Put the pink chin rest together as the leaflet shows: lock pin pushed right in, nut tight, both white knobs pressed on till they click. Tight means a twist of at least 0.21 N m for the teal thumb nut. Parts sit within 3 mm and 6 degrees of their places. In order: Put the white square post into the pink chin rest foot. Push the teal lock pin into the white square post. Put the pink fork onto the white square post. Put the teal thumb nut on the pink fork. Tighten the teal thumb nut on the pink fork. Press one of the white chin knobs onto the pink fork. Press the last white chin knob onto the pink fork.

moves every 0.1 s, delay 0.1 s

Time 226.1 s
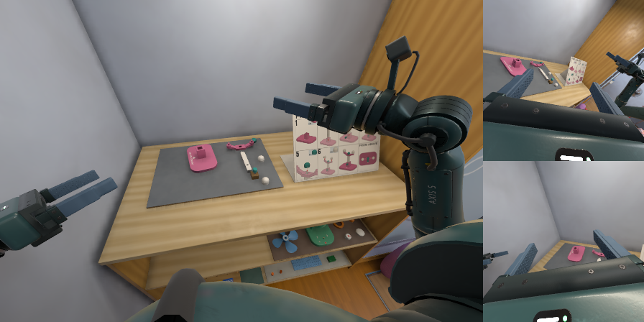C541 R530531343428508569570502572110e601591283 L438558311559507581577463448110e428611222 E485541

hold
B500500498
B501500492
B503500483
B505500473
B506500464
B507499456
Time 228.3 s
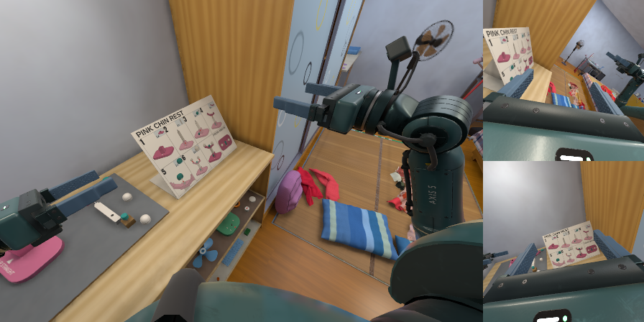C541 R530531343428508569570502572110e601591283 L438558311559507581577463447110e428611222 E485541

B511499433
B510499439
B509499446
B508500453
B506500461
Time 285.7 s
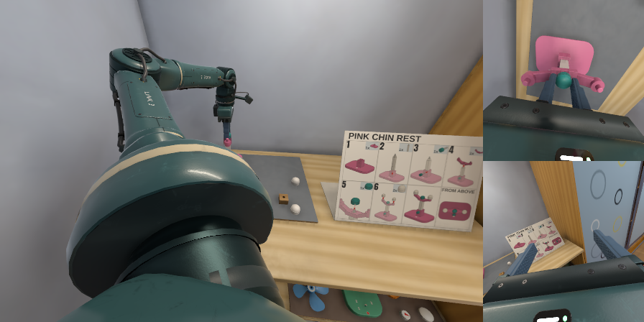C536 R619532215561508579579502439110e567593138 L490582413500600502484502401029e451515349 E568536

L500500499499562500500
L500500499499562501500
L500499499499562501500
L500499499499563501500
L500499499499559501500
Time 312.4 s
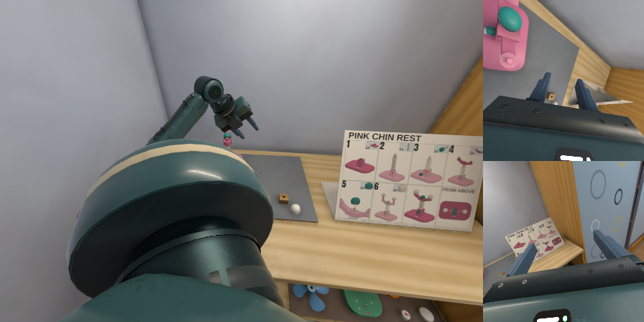C536 R619532215561508579579502439110e567592138 L514570392555576534579440508048e438573333 E568536

L541535453455476488500
L539539455455476493500
L537542456455476498500
L534544459459477503500
L532545463464480505500
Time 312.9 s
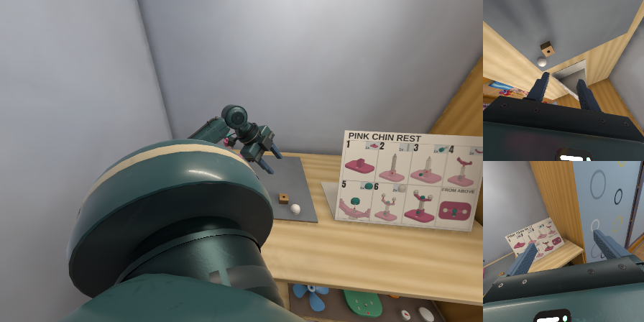C536 R619532215561508579579502439110e567592138 L535589368562578499548464580054e443578333 E568536

L529544469475487505500
L524539477487493503500
L518530485495497502500e506502503
L511521492
L505511497
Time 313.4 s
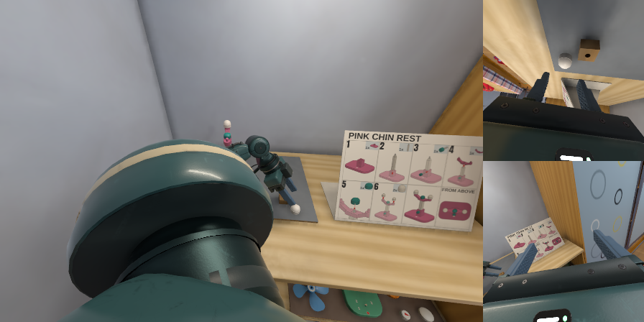C536 R619532215561508579579502439110e567592138 L548609354559579481530500595054e448580335 E568536

L502504499
hold
hold
hold
L504508499
L507515498
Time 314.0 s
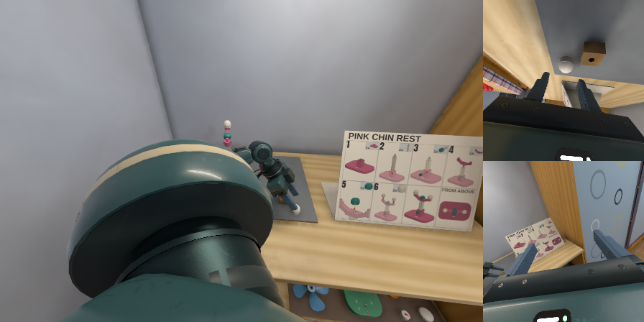C536 R619532215561508579579502439110e567593138 L550612353558579481530500595054e449580336 E568536

L508518498
L506516499
L504513499
L502510499500500499460
L501505499500500499460
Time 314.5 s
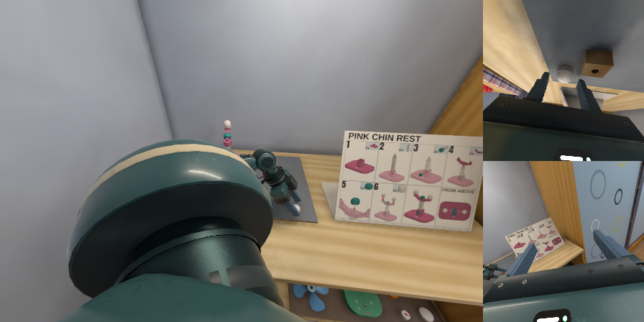C536 R619532215561508579579502439110e567593138 L553620352558579481530500595054e451582336 E568536

L500503500500500500460
L500501500500499500460
L500500500500500500467
hold
hold
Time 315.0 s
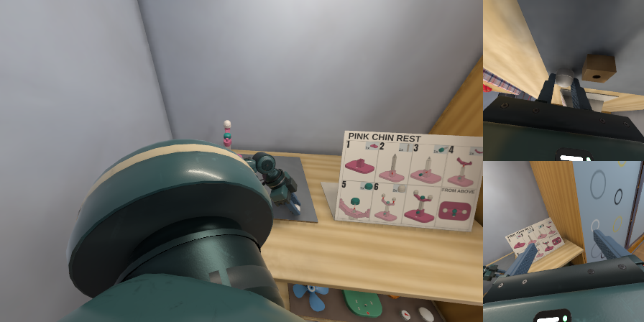C536 R619532215561508579579502439110e567593138 L553622352559579482530500595031e451583335 E568536

hold
hold
L499489501
L497477502500499500500
L489465509500496500500
L480459517500491500500
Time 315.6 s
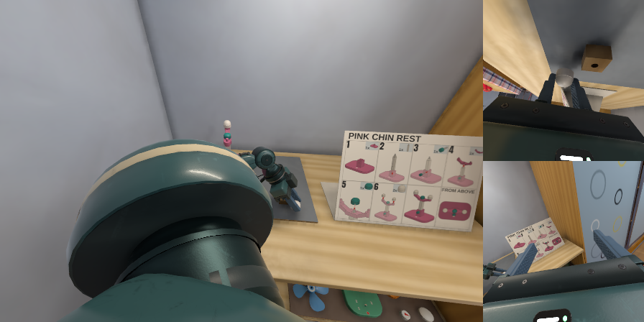C536 R619532215561508579579502439110e567593138 L552616353559579482529500596031e450582336 E568536

L472457525500483500500
L466460531500475501500
L462463535500471501500
L460464536500469500500
L460465536500469500500
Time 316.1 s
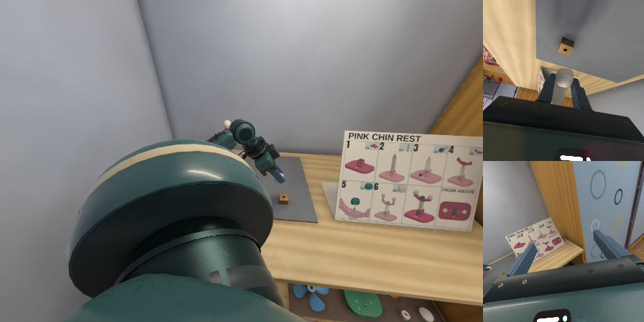C536 R619532215561507579579502439110e567593138 L536594368561579505492500600031e442579331 E568536

L459466535500469500500
L459466536500469501500
L458466536500470501500
L458466536500472500500
L458469534500475500500
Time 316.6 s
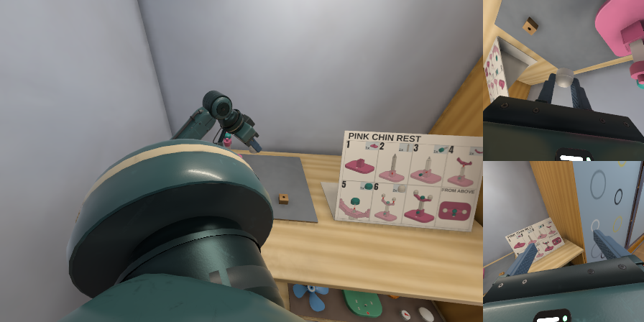C536 R619532215561508579579502439110e567593138 L514576386550579536442500581031e439578329 E568536

L461478531500483500500
L467488526500491501500
L478500518
L489508509
L496509503
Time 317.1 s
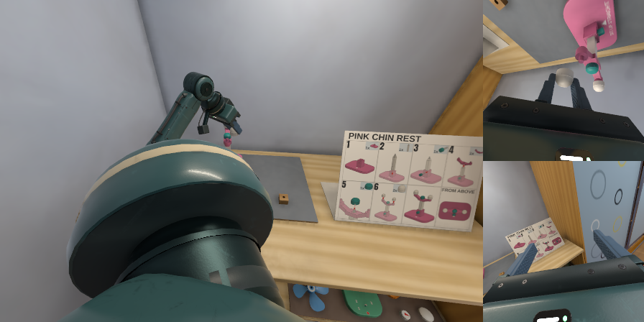C536 R619532215561508579579502439110e567593138 L499569398541579545426500567031e439575331 E568536

hold
hold
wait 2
L492501501
L486502501501500499500
L485503501
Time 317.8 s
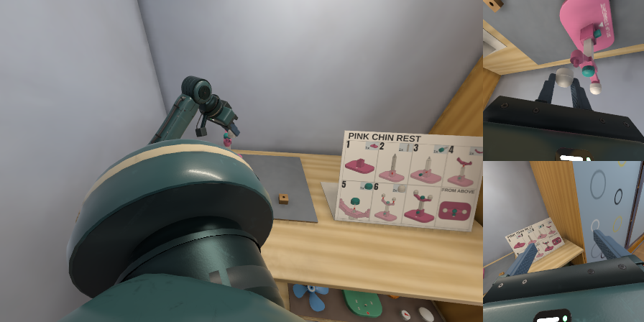C536 R619532215561508579579502439110e567593138 L496571399541579545426500567031e438577330 E568536

L490504501
L494505501
L497506500
L499506500
L500506500
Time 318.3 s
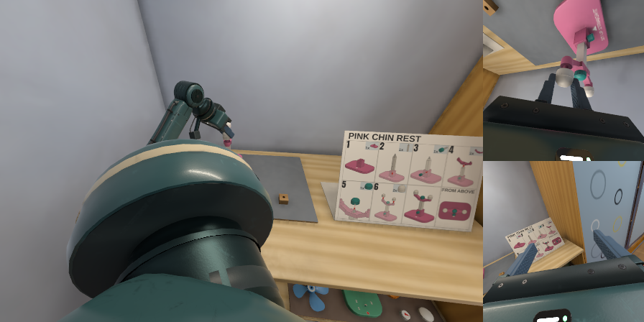C536 R619532215561508579579502439110e567593138 L492574399542578546426500567031e438579326 E568536

hold
hold
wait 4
L501500500
hold
hold
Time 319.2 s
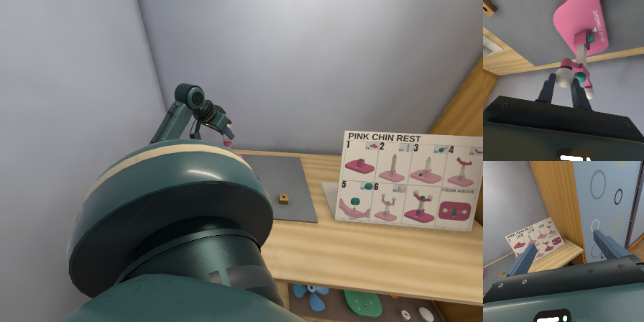C536 R619532215561508579579502439110e567593138 L492575399542578546426500567031e437580325 E568536

hold
L500503500
L500507500
L500509500
L500508500
L499509500
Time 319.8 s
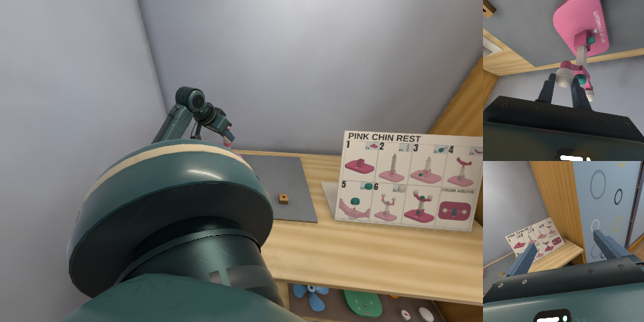C536 R619532215561507579579502439110e567593138 L492577399542578547426500567031e437581325 E568536

L499511501
hold
hold
L499506502
L499502502
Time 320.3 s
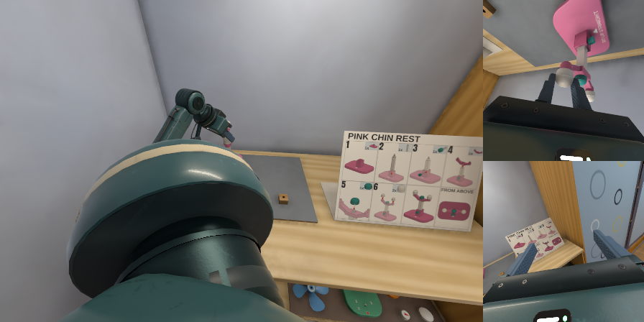C536 R619533216561507579579502439110e567593138 L492577399542577547426499567031e437582324 E568536

L499499502e497495503
L500497501
hold
hold
hold
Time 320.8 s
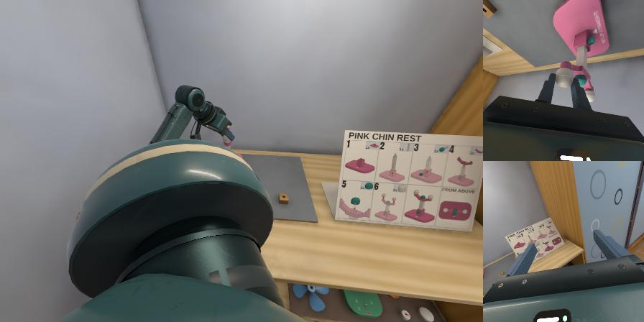C536 R619532215561508579579502439110e567592138 L492576399542578546426500567030e437580325 E568536

L500500500
L500501500500500500517
hold
hold
hold
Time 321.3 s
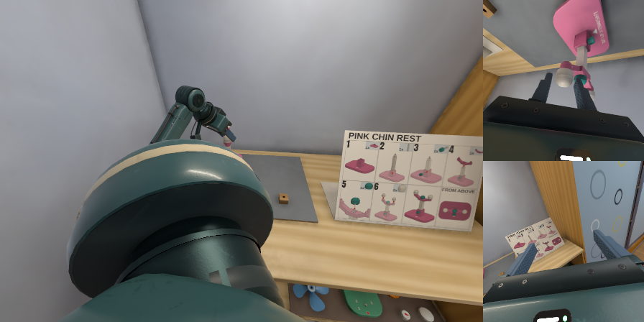C536 R619532215561508579579502439110e567592138 L492576399542578546426500567047e437580325 E568536

hold
hold
L495492495
L491482488
L495472480
L503466474
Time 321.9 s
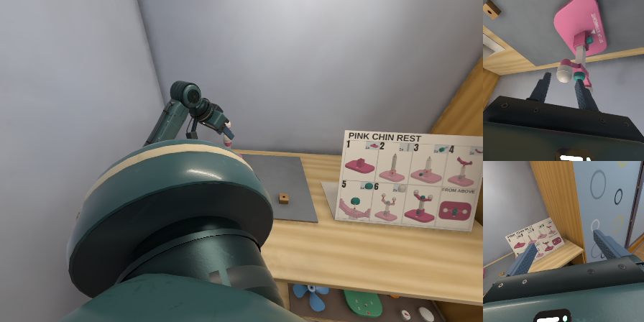C536 R619532215561508579579502439110e567592138 L490571396542578546426500567047e436579324 E568536

L515465469e493480510
L525467467500500500532e494475514
L528473470
L525479476
L519485483
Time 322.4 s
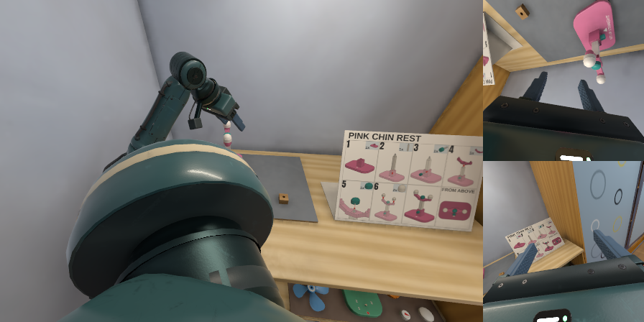C536 R619532215561508579579502439110e567592138 L500555381542578546426500567065e435571330 E568536

L513490489
L506496495
L503499498
hold
L500500500
